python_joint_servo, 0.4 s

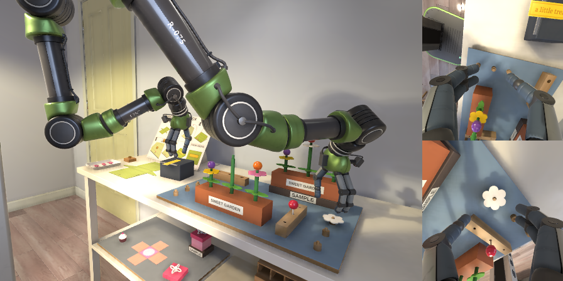R joints 27 31 64 -140 92 -83, 621 -411 846, -2 2 -100, -51 -86 -1, 79, tips 0 -48 146, 12 48 147, -12 48 147. L joints -30 -1 120 150 92 36, 448 79 925, -2 8 -100, 96 27 0, 47, tips 0 33 145, 12 -31 147, -12 -32 147. Torso joints 644. Camera -75 -640 1114, 68 71 -16, 72 -69 3
right.servo_j([0.465, 0.532, 1.114, -2.437, 1.604, -1.455])
right.gripper.move(0.079)
right.move_thumb(0.000, -0.048, 0.146)
right.move_index(0.012, 0.048, 0.147)
right.move_middle(-0.012, 0.048, 0.147)
left.servo_j([-0.529, -0.010, 2.101, 2.614, 1.599, 0.622])
left.gripper.move(0.047)
left.move_thumb(0.000, 0.033, 0.145)
left.move_index(0.012, -0.031, 0.147)
left.move_middle(-0.012, -0.032, 0.147)
torso.move(0.644)

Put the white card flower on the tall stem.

right.servo_j([0.472, 0.560, 1.023, -2.444, 1.554, -1.539])
right.gripper.move(0.080)
right.move_thumb(0.000, -0.049, 0.146)
